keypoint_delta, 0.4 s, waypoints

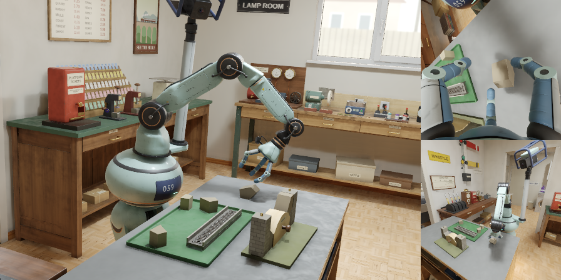R 193 511 1705, -63 78 -5, 77 63 11, 80, tips 0 -48 146, 42 24 146, -42 24 146. Base. Camera 615, 1 22 98, 100 -6 0

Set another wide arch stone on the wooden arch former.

R476498435525508622527501558t500499500i501500500m500500500 B500500500
